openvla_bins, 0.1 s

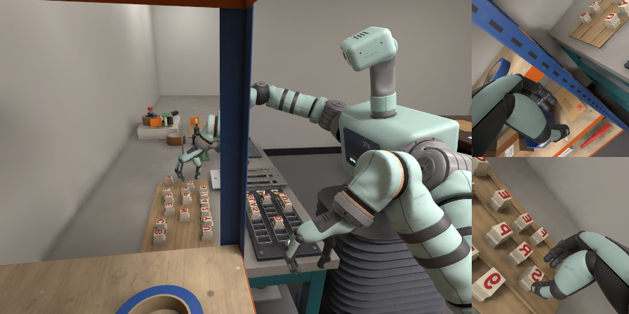R -164 71 932, -2 93 38, -97 7 -23, 34, tips 12 16 105, 17 62 106, 4 62 105. L 130 191 469, -2 93 38, 99 -4 15, 34, tips 13 -16 104, 18 -63 106, 4 -63 105. Base. Camera 470, 2 -93 -37

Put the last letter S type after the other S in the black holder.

128 134 130 128 129 128 71 128 131 128 128 125 128 128 126 128 128 128 128 128 128 128 108 128 128 128 128 128 128 128 128 128 128 128 128
